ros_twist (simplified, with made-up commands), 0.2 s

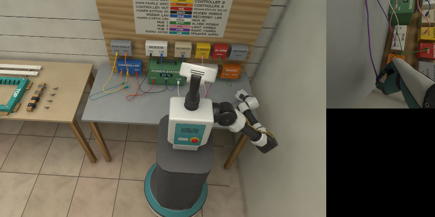R 462 -447 892, 61 -47 -64, 60 80 -1, 1, tips 14 35 124, 16 58 125, 7 45 63, -10 43 56, -22 41 51. Base. Camera -653 100 2168, 60 3 -80, 6 -100 1

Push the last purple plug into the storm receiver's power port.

twist: {linear: {x: 0.078, y: -0.001, z: -0.020}, angular: {x: 0.01, y: -0.01, z: 0.49}}
gripper: {position: 0.000}
thumb: {thumb_x: 0.000, thumb_y: 0.018, thumb_z: -0.007}
index: {index_x: 0.003, index_y: -0.016, index_z: -0.010}
middle: {middle_x: 0.000, middle_y: 0.000, middle_z: 0.000}
ring: {ring_x: 0.000, ring_y: 0.000, ring_z: 0.000}
little: {little_x: -0.004, little_y: 0.004, little_z: -0.005}
cmd_vel: {linear: {x: 0.000, y: 0.000}, angular: {z: 0.00}}
